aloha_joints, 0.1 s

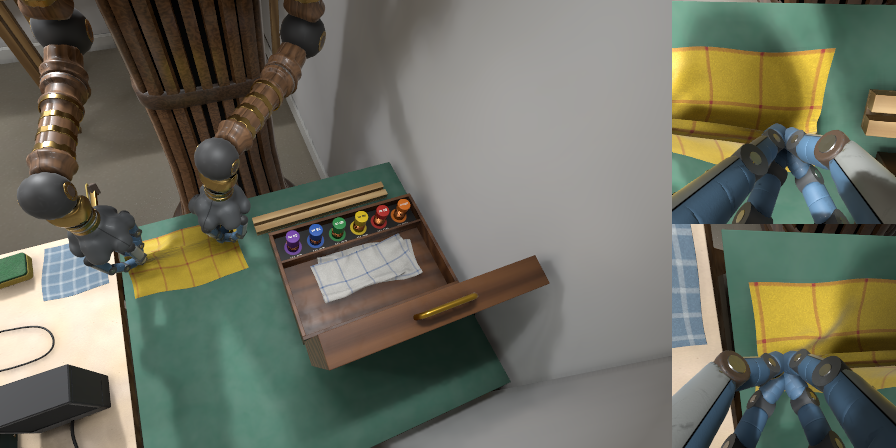R joints -5 -23 13 115 13 -92 -53, 352 -276 67, 0 14 -99, 69 71 10, 2, tips 0 -10 179, 9 0 181, -3 12 181, -13 4 178. L joints -27 -10 -15 104 3 -88 -1, 355 -68 65, 1 -14 -99, -74 67 -10, 0, tips 0 9 180, 10 2 184, -3 -8 183, -14 -1 178. Torso joints 606. Camera 839 -25 922, -43 25 -87, 35 93 9
[-0.473, -0.174, -0.257, 1.813, 0.058, -1.541, -0.019, 0.00, 0.000, 0.009, 0.180, 0.010, 0.002, 0.184, -0.003, -0.008, 0.183, -0.014, -0.001, 0.178, -0.085, -0.409, 0.223, 1.999, 0.224, -1.614, -0.918, 0.01, 0.000, -0.010, 0.179, 0.009, 0.000, 0.181, -0.003, 0.012, 0.181, -0.013, 0.004, 0.178, 0.606]

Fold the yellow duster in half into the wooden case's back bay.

[-0.472, -0.173, -0.256, 1.830, 0.059, -1.562, -0.019, 0.00, 0.000, -0.030, 0.149, -0.052, 0.000, 0.130, 0.000, 0.052, 0.130, 0.034, 0.000, 0.136, -0.086, -0.407, 0.223, 2.011, 0.223, -1.630, -0.914, 0.00, 0.000, 0.027, 0.150, -0.041, 0.000, 0.132, 0.000, -0.041, 0.131, 0.033, 0.000, 0.137, 0.606]
